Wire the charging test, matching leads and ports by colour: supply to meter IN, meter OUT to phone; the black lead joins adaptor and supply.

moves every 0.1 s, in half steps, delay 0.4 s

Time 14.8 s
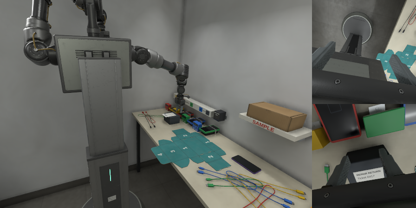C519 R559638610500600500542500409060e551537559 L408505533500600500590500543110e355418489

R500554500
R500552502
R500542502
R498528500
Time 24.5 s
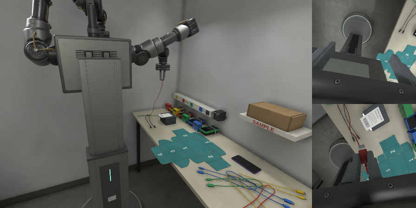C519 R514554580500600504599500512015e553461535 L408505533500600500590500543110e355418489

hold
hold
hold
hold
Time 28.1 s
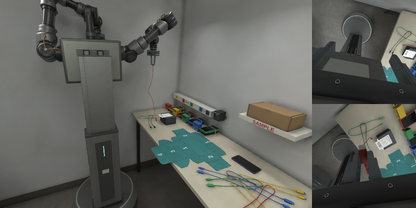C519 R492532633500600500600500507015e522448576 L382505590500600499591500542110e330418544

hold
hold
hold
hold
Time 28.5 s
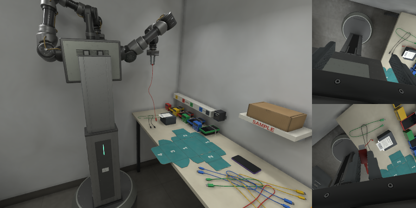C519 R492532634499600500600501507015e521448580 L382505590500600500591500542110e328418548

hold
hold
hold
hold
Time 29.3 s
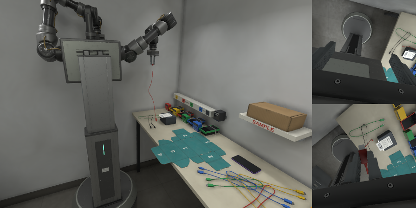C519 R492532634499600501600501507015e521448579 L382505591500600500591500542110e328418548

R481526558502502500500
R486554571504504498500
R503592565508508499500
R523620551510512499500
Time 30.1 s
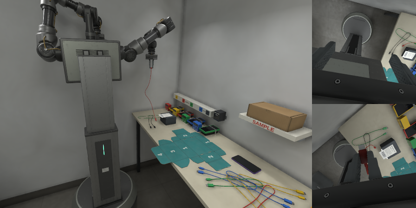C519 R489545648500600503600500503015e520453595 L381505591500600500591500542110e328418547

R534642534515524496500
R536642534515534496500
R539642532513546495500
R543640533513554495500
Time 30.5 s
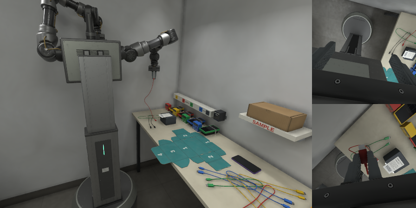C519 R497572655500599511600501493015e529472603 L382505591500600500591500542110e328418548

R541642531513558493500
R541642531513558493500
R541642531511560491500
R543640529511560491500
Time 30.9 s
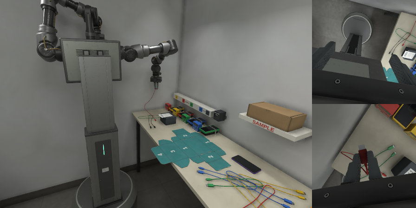C519 R503596661505598518596500473015e532492610 L382505591500600500591500542110e328418548

R547634527509562491500
R551624526505560492500
R544594521502550496500
R531564513502536498500
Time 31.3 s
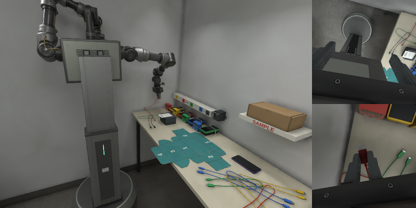C519 R512627668518596520575500434015e530518615 L382505591500600500591500542110e328418548

R517530508502520498500
R506510503
hold
hold
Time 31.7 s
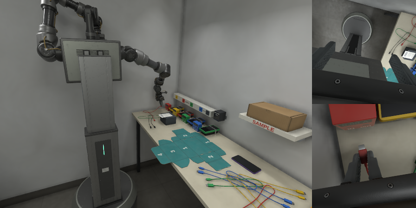C519 R521649672528595514547499412015e521543617 L382505591500600500591500542110e328418547

hold
R506502501
R516504500500500502500
R526508499
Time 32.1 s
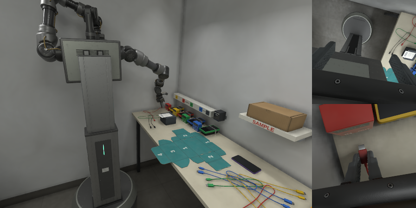C519 R522652673529595513541500409015e518547618 L382505591500600500591500542110e328418548

R532508500500498502500
R530508501
R526504505
R521502508502500498500
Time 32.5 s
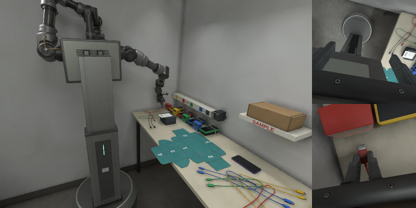C519 R524653673529595513541500409015e518547618 L382505591500600500591500542110e328418548

R519500508
R513500508
R513500508500500496500
hold
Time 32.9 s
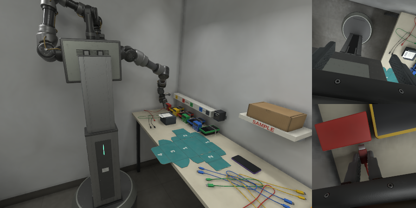C519 R530654674528595513542500409015e518547618 L382505591500600500591500542110e328418548

hold
R511500507
hold
hold
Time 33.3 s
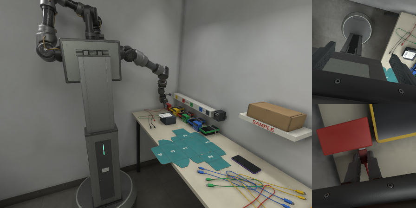C519 R531654674528595513542500409015e518548618 L381505591500600500591500542110e328418548

hold
R513500508
R517500508
R521500510
R521500510
R519500510
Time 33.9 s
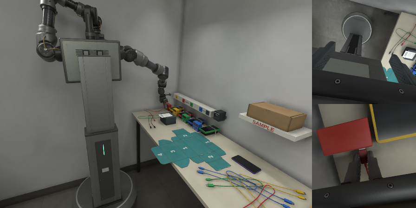C519 R531654674529595513543500409015e517548618 L381505591500600500591500542110e328418548

hold
hold
hold
hold
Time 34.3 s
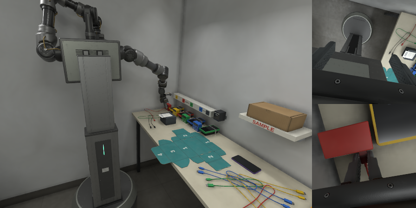C519 R532654675528595513542500409015e517548619 L381505591500600500591500542110e328418548

hold
hold
hold
hold
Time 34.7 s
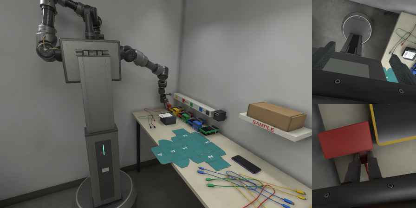C519 R532654675528595513542500409015e517548619 L381505590500600500591500542110e328418548

R513500508
R511500505
R508500503502500498500
R502500502502500500500
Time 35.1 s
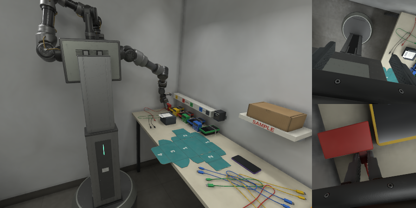C519 R532654675528595513542500409015e517548619 L381505591500600500591500542110e328418548

R500500500
R498500500500500502500
hold
hold
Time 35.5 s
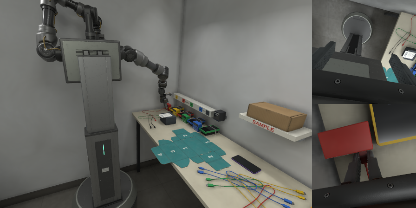C519 R532654675528595513542500409015e517548618 L381505591500600500591500542110e328418548

hold
hold
R496500500
hold
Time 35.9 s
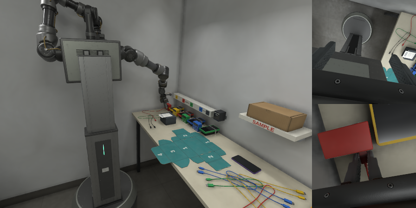C519 R532654675527595513542500409015e518548618 L382505591500600500591500542110e328418548

hold
R494500499500500500510
R494500499500500500509
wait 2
R496490498
R491476495
R475462485500492500500
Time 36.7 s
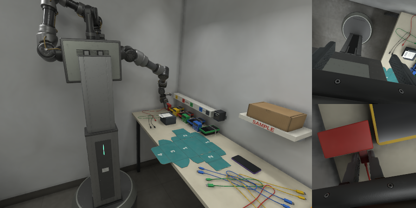C519 R532654675528595513542500409024e518548618 L382505591500600500591500542110e328418548

R459454473500478500500
R454460461500456500497
R459472455500434500500
R467486452498414502500
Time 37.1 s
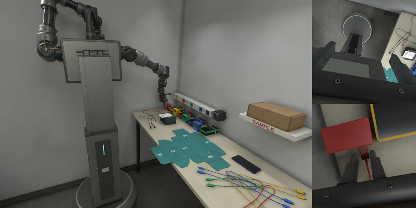C519 R530651674528595513543500409024e519546618 L382505591500600500591500542110e328418548

R473492451500404502500
R477494451500402502500
R475492449500402500500
R475492449500402500500
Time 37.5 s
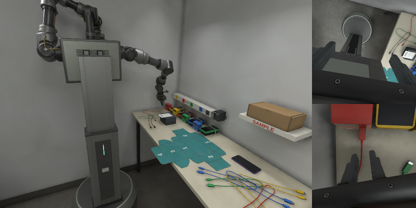C519 R522645667522595522570500429021e526535614 L382505591500600500591500542110e328418548

R474492447500400500500
R476492447500400500500
R476492445500402500500
R476494445500402500500
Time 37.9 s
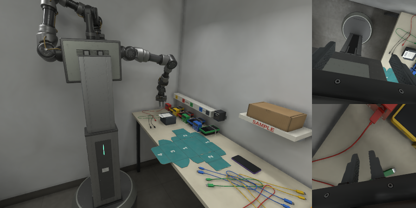C519 R517643657504595530599500486021e531522611 L382505591500600500591500542110e328418548

R476492443500402500500
R478492441500400500500
R478492441500400500500
R480492441500400500500
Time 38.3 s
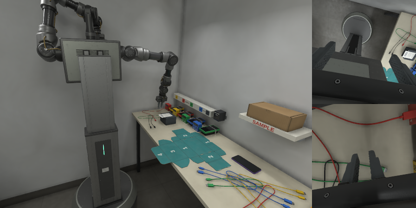C519 R512642646484595526586500551021e532516610 L382505591500600500591500542110e328418548

R480494441500402500500
R481494439500402502500
R483492440500402502500
R485492440500402500500
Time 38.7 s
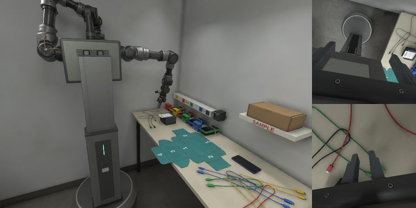C519 R508640635472595511536500593021e532513611 L382505591500600500591500542110e328418548

R485492440500400498500
R487494440500400500500
R488494442498400500500
R492502449498402500500
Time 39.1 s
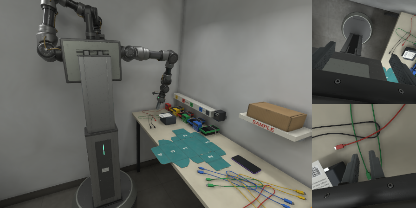C519 R505639623470595491471499596021e532512611 L382505591500600500591500542110e328418548

R494516461500402500500
R497532470500402500500
R498542480500404500500
R502540484500418498500
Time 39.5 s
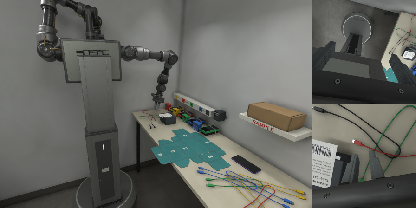C519 R503638612482595475417500556021e532513611 L382505591500600500591500542110e328418548

R501532490500440498500
R501518494500464500500
R500508498500484500500
R500502500
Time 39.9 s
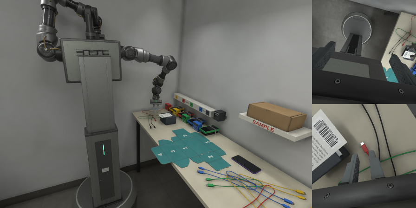C519 R502644606501595469400499494021e531525610 L382505591500600500591500542110e328418548

hold
hold
hold
hold
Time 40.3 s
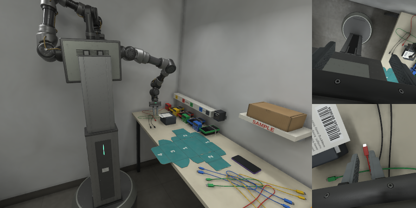C519 R503647605508595471404500472021e530532609 L382505591500600500591500542110e328418548

hold
R502498498
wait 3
R498512500
R496526498
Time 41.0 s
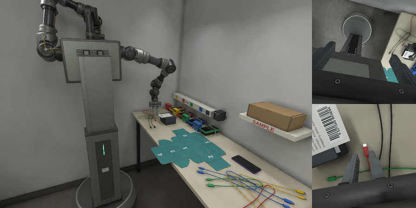C519 R503647605508595471404500472021e530532609 L382505591500600500591500542110e328418548

R496544496e488538499
R496554496
R498552496
R498540496
R500526498
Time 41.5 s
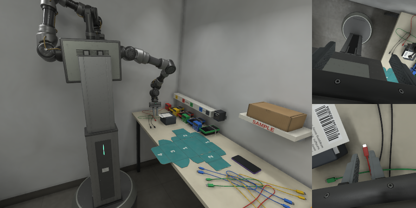C519 R503650605508595471404500473021e529534609 L382505591500600500591500542110e328418548

R500516500
hold
hold
hold
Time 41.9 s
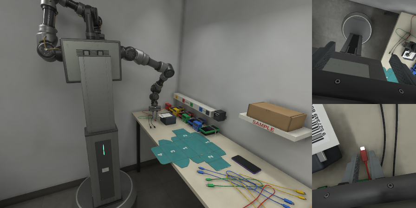C519 R502659604508595470404500473021e527542608 L382505591500600500591500542110e328418548

R498502500500500500479
hold
hold
hold
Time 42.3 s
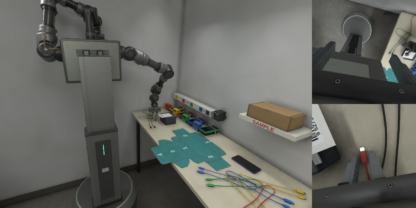C519 R502661604508595471404500472021e526543607 L382505591500600500591500542110e328418548

hold
hold
hold
hold
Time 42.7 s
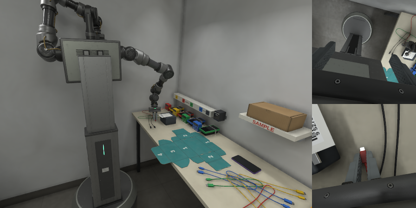C519 R502661604508595470404500472011e526543607 L382505591500600500591500542110e328418548

hold
Re502514482
Re503520470
Re504524464
Re502524464
Re500528462
Re498530460
Re497538453
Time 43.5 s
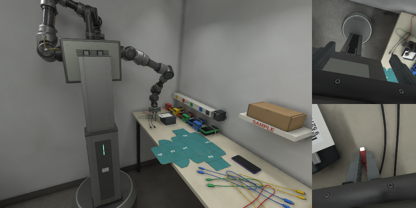C519 R502661604508595470404500472011e527545605 L382505591500600500591500542110e328418548

Re496540447
Re492542449
Re488548446
R500494498e493524469
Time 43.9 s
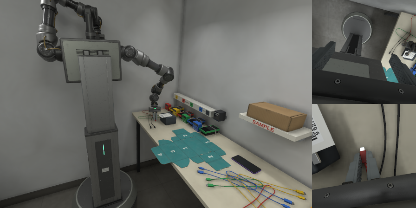C519 R502661604508595470404500472011e527549599 L382505591500600500591500542110e328418548

R500474500500502500500e505496489
R500452500500516500500e521458510
R502434502500536500500e535420530
R498432500498560500500e536418518
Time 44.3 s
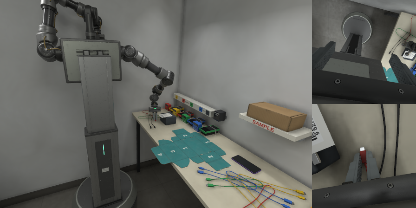C519 R502661604508595471404500473011e527555590 L382505591500600500591500542110e328418548

R498440500498582500500e533428496
R498450502500594502500e528446467
R500454502500600502500e525462440
R502460504500600500500e519482422
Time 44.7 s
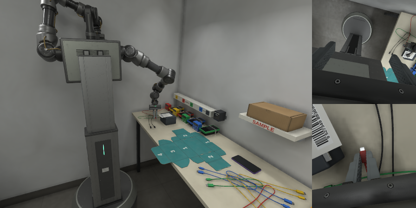C519 R502653604505595470401500483011e530549590 L382505591500600500591500542110e328418548

R507466507500602500500e511502405
R517476510500602500500e500520393
R529486511500602500500e489532396
R537494512500600500500
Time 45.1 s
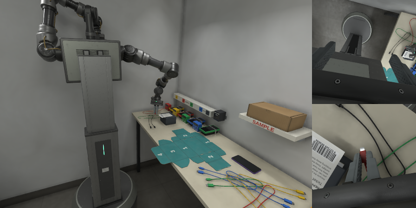C519 R502642605487595472409500541011e536537585 L382505591500600500591500542110e328418548

R540500517500600500500
R544502517500600500500e475532421
R544502517500600500500e463550419
R545500515500602500500e458552425
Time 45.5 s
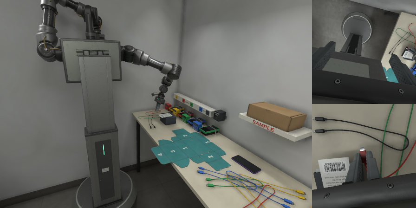C519 R505637607472595486456500590011e537539566 L382505591500600500591500542110e328418548

R547500515500600498500e461544437
R549500515500600498500
R549502515500600500500
R551500514500600500500
